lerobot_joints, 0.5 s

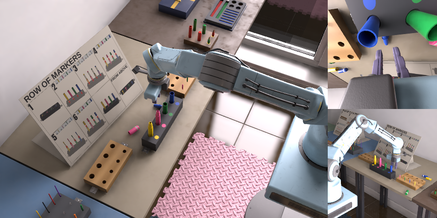R joints -25 65 -43 81 32 64 125, 667 16 59, 0 0 -100, -11 99 0, 22. Torso joints 518. Base. Camera 219 863 1207, 27 -55 -79, -89 -45 0
{"j1.pos": -24.7, "j2.pos": 64.6, "j3.pos": -43.2, "j4.pos": 80.6, "j5.pos": 32.1, "j6.pos": 64.3, "j7.pos": 125.0, "grip.pos": 31, "t1.pos": 518.5, "forward.pos": 0.0, "left.pos": 0.0, "turn_left.pos": 0.0}

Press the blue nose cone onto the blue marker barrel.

{"j1.pos": -25.0, "j2.pos": 65.4, "j3.pos": -43.3, "j4.pos": 80.9, "j5.pos": 33.2, "j6.pos": 63.0, "j7.pos": 125.5, "grip.pos": 31, "t1.pos": 518.5, "forward.pos": 0.0, "left.pos": 0.1, "turn_left.pos": 0.0}
